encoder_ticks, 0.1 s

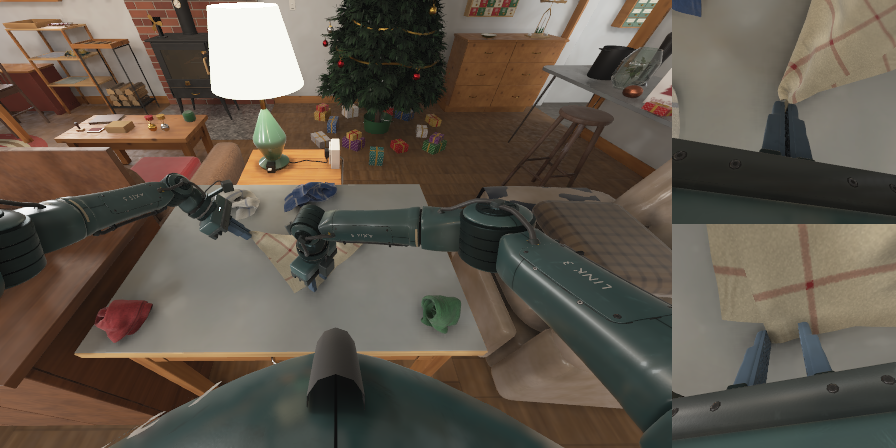R joints 72 2 -99 72 -107 76 19, 452 46 774, 3 -2 -100, 81 -58 3, 32. L joints 75 40 -101 52 -48 58 -85, 586 254 804, 10 -56 -82, -98 -18 0, 2. Torso joints 390. Base. Head 0 45. Camera 111 0 1320, 71 0 -71, 0 -100 0
2863,2071,917,2864,834,2910,2265,32,2898,2498,897,2638,1498,2705,1080,2,390,0,0,2048,2048,2561

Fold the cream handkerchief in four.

2861,2069,915,2859,833,2907,2263,32,2898,2497,898,2636,1498,2706,1079,3,390,0,0,2048,2048,2561
